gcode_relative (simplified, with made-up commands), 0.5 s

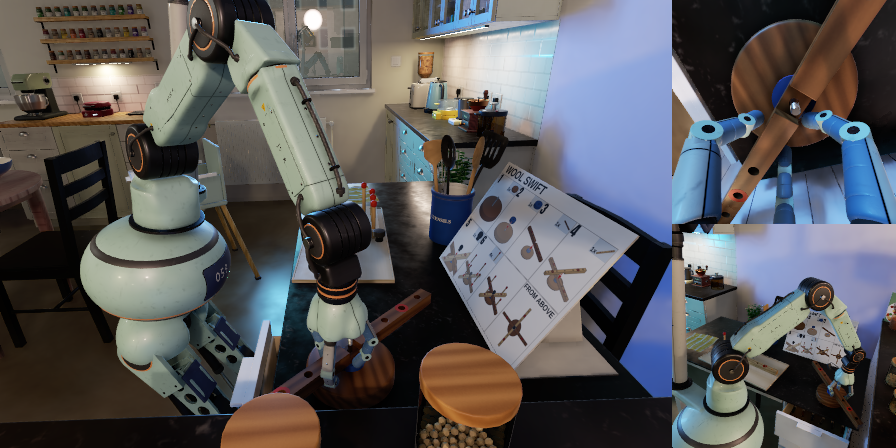R 393 -298 59, -2 8 -100, 77 -64 -7, 48, tips 0 -34 147, 26 16 146, -26 16 146. Base. Camera 462 -783 527, -12 91 -40, 99 12 -3

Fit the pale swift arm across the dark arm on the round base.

G91 G1 X-0.7 Y15.5 Z50.9 A0.0 B-0.1 C1.0 S51.0
M100 (thumb) 0.0 -1.3 0.2
M100 (index) 1.5 0.1 -0.3
M100 (middle) -2.3 0.8 0.1
